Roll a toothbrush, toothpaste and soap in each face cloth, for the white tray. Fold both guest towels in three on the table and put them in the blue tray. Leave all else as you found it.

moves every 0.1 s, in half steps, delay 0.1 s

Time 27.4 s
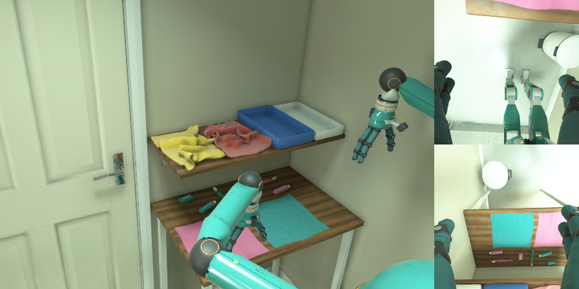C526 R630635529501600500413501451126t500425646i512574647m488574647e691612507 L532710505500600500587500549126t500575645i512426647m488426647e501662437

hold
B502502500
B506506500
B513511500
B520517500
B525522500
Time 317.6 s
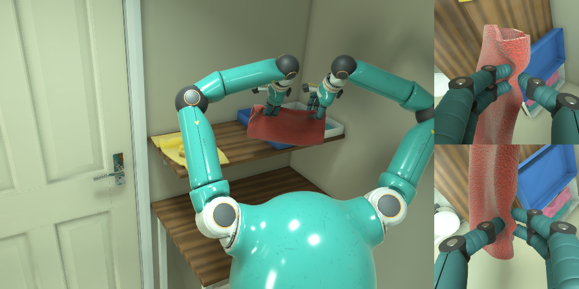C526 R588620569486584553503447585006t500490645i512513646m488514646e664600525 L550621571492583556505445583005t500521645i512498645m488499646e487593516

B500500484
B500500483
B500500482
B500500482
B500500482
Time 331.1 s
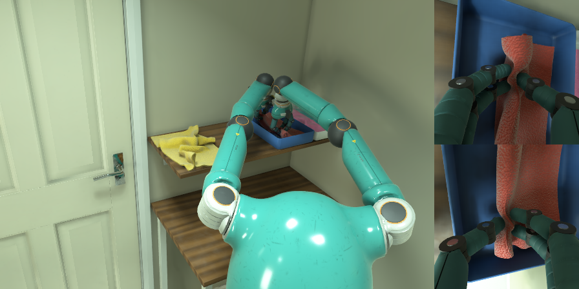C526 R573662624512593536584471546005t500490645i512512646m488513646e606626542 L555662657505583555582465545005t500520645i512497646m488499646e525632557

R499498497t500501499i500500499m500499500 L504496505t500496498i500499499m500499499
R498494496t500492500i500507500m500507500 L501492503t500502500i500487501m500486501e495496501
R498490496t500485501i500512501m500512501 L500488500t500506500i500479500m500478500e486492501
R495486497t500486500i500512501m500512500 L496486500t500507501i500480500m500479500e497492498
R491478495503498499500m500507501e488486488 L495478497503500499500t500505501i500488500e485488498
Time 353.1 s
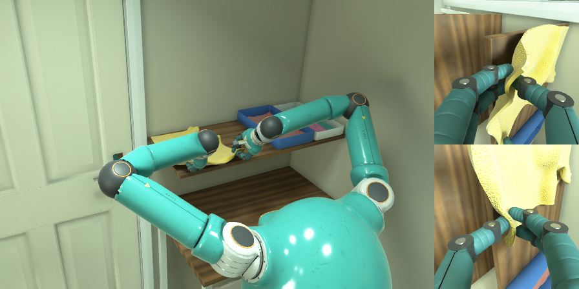C526 R527661574464571561467429562001t500496646i512510649m488517643e618610562 L486662552478570568467429562000t500511645i512500646m488500646e445622459

R508448498 L501448494
R505452499 L501454494499498502500e513474494
R504470498 L500470496e508484495
Le504494500
hold
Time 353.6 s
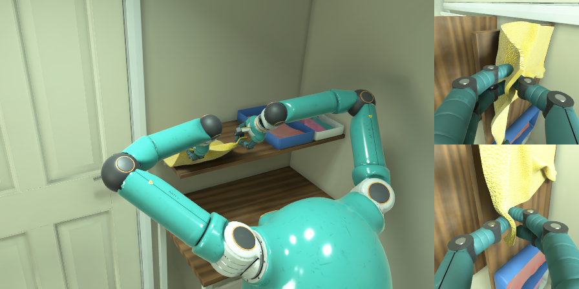C526 R529651574464571561467429563001t500496646i512510649m488517643e622606559 L486651551476570567467429562000t500511645i512500646m488500646e448616458

hold
hold
R500500500 L500500500
L500498500
R504474498502500501500 L504474498502498501500
R508440495503500502500e514476480 L506440494502498504500
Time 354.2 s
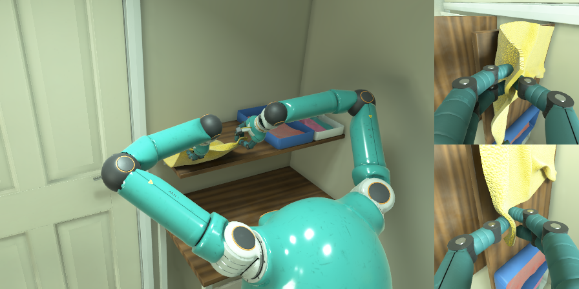C526 R529650574464571561467429562001t500496646i512510649m488517643e622606559 L486650551476570567467429562000t500511645i512500646m488500646e448616458

R512418491503500502500e515470474 L510418492502498504500
R514416492503500502500e514474476 L511416490502498504500
R511416493503500502500 L511416490502498504500
R511416493503500502500 L510418492502498504500
R514418492506500501500 L512420491504498505500
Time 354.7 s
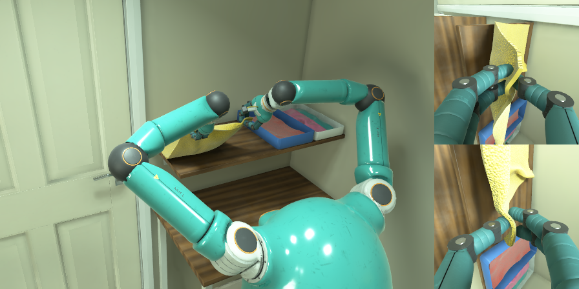C526 R532629572462568563468427560001t500496646i512510649m488517643e626600553 L489629549472567569468426560000t500511645i512500646m488500646e453609457

R518418490506500501500 L516418489505498503500
R520418486505500503500 L517418487505500503500
R519418488507500504500e511476474 L517418487507500504500e513484501
R519420488507500504500e507476472 L517420487507500504500e528468500
R517420487505500503500i500466482e504478474 L516420489505500503500e535464493
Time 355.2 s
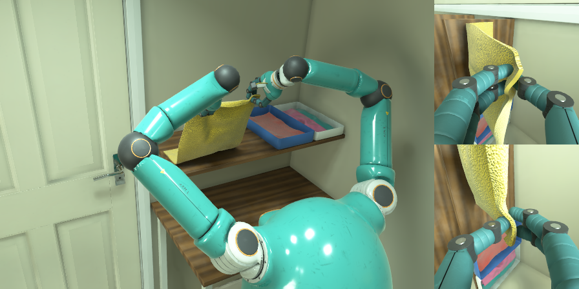C526 R537606569460563567470422556001t500496646i512510649m488517643e628595548 L493606546470563572470422556000t500511645i512500646m488500646e459602458

R518436490504500500500e499486483 L516432489503498502500
R515440486506500501500e501484479 L517440487505500503500
R514450488e503488483 L515452486505500503500
R513454489503500502500e500488484 L514456488
R514450485505500503500 L515450486503500502500
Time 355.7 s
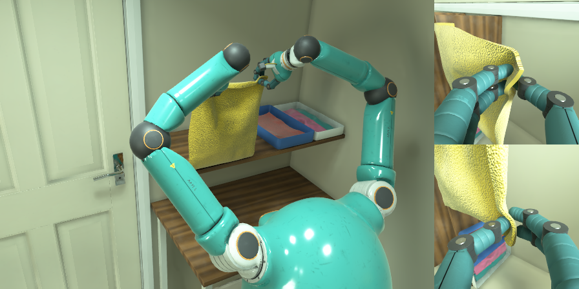C526 R541590566459560569471420553001t500496646i512511649m488518643e628590542 L497590542469560574472420553000t500511645i512500646m488500646e466595458

R514456488 L514454488503500502500
R514454488503500502500 L514454488503500502500
R514454488503500502500 L513454489503500502500
R511468490 L510468492
R505486496 L505486496
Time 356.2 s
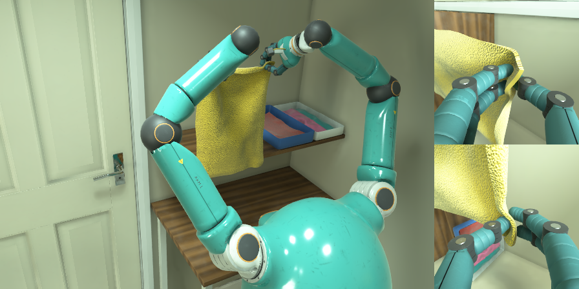C526 R545577562458557570473418551001t500496646i512511649m488518643e628587537 L501577539468557575473418551000t500511645i512500646m488500646e472590458

hold
hold
hold
hold
hold
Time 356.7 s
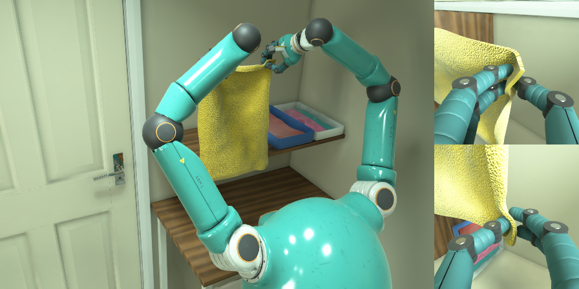C526 R545577562458557570473418551001t500496646i512511649m488518643e628586537 L501577539468557575473418551000t500511645i512500646m488500646e473589458

hold
hold
hold
hold
hold
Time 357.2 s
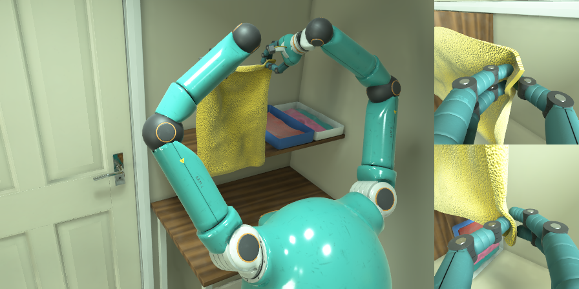C526 R545577562458557571473418551001t500496646i512511649m488518643e628586537 L501577539468557575473418551000t500511645i512500646m488500646e473589458

hold
hold
hold
hold
hold
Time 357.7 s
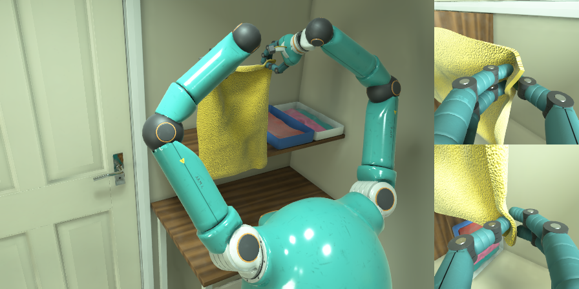C526 R545577562458557571473418551001t500496646i512511649m488518643e628586537 L501577539468557575473418551000t500511645i512500646m488500646e473589458

hold
hold
hold
hold
hold
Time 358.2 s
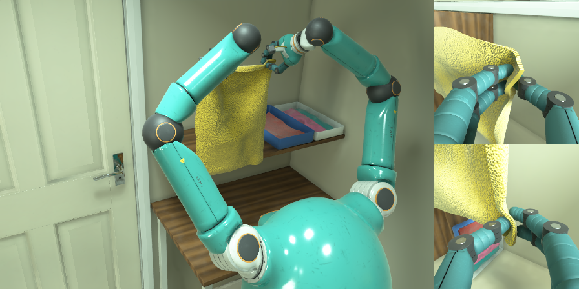C526 R545577562458557571473418551001t500496646i512511649m488518643e628586537 L501577539468557575473418551000t500511645i512500646m488500646e473589458

hold
hold
hold
hold
hold
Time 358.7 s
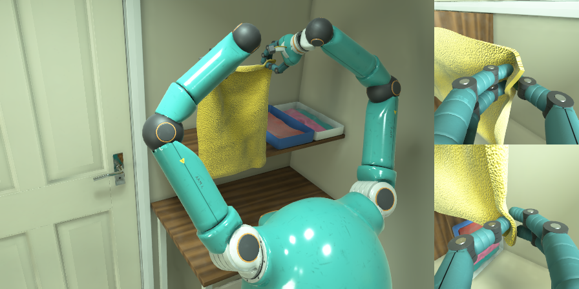C526 R545577562458557571473418551001t500496646i512511649m488518643e628586537 L501577539468557575473418551000t500511645i512500646m488500646e473589458

hold
hold
hold
hold
hold
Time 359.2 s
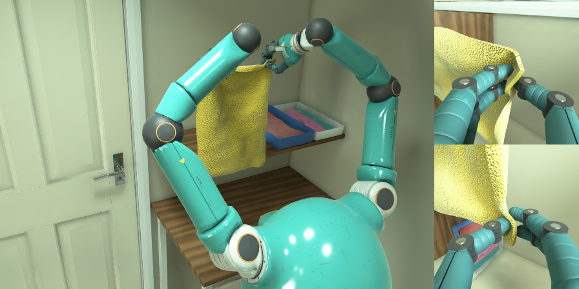C526 R545577562458557571473418551001t500496646i512511649m488518643e628586537 L501577539468557575473418551000t500511645i512500646m488500646e473589458

hold
hold
hold
hold
hold
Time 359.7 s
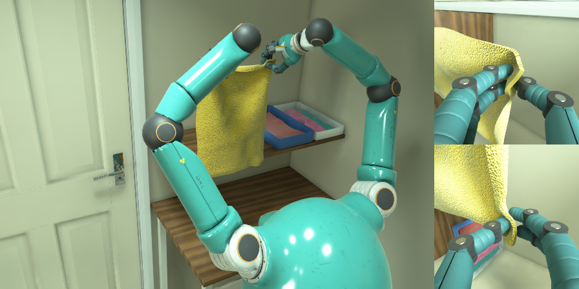C526 R545577562458557571473418551001t500496646i512511649m488518643e628586537 L501577539468557575473418551000t500511645i512500646m488500646e473589458

hold
hold
hold
hold
hold
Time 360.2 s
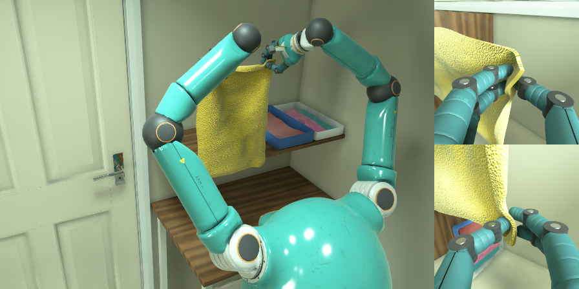C526 R545577562458557571473418551001t500496646i512511649m488518643e628586537 L501577539468557575473418551000t500511645i512500646m488500646e473589458

hold
hold
hold
hold
hold
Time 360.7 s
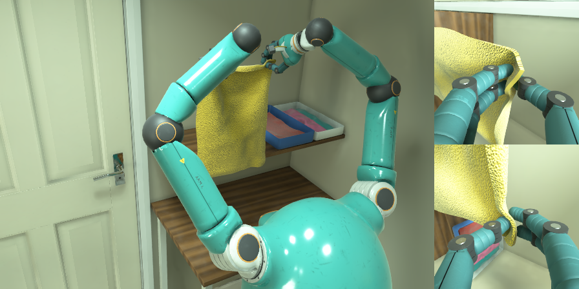C526 R545577562458557571473418551001t500496646i512511649m488518643e628586537 L501577539468557575473418551000t500511645i512500646m488500646e473589458

hold
hold
hold
hold
R505528491495500497500 L507526492495500497500
R511554486490500494500 L513554487490500494500
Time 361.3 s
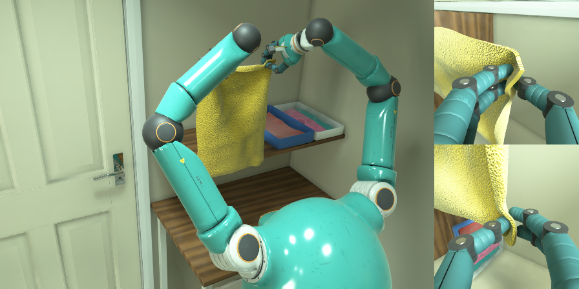C526 R545577562458557571473418551001t500496646i512511649m488518643e628586537 L501577539468557575473418551000t500511645i512500646m488500646e473589458

R514566485488500493500e523512512 L513568482488500493500
R515566483488500493500 L513566482488500493500
R516566481487500495500 L513566482488500493500e484510492
R516564481485500494500 L515566483485500494500
R514560480486500492500 L516562481485500494500
